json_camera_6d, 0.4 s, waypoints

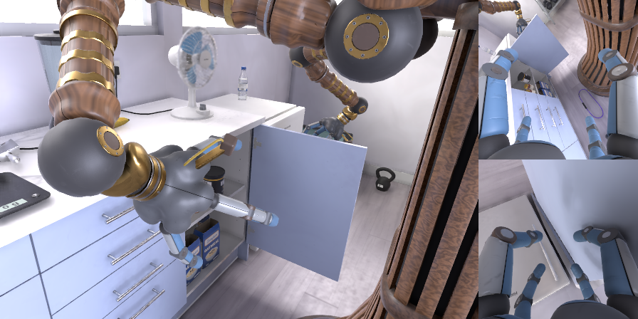R 350 -65 1559, -69 64 34, -72 -64 -25, 90, tips 0 -55 179, 54 0 179, 0 55 179, -55 0 179. L -43 75 577, 42 27 87, 85 21 -48, 195, tips 0 110 179, 110 0 179, 0 -110 179, -110 0 179. Camera 1335, 5 -92 -39
{"right": {"position": [0.350, -0.065, 1.559], "rotation": [-0.055, 0.417, -0.907, -0.725, -0.641, -0.251], "gripper": 0.090, "thumb": [0.000, -0.055, 0.179], "index": [0.054, 0.000, 0.179], "middle": [0.000, 0.055, 0.179], "ring": [-0.055, 0.000, 0.179]}, "left": {"position": [-0.043, 0.075, 0.577], "rotation": [0.311, -0.939, 0.146, 0.853, 0.208, -0.479], "gripper": 0.195, "thumb": [0.000, 0.110, 0.179], "index": [0.110, 0.000, 0.179], "middle": [0.000, -0.110, 0.179], "ring": [-0.110, 0.000, 0.179]}}

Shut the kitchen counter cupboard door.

{"right": {"position": [0.322, -0.044, 1.514], "rotation": [-0.070, 0.416, -0.907, -0.723, -0.647, -0.241], "gripper": 0.089, "thumb": [0.000, -0.054, 0.178], "index": [0.055, 0.000, 0.179], "middle": [0.000, 0.054, 0.179], "ring": [-0.054, 0.000, 0.179]}, "left": {"position": [-0.043, 0.075, 0.577], "rotation": [0.306, -0.940, 0.149, 0.851, 0.201, -0.485], "gripper": 0.195, "thumb": [0.000, 0.110, 0.179], "index": [0.110, 0.000, 0.179], "middle": [0.000, -0.110, 0.179], "ring": [-0.110, 0.000, 0.179]}}
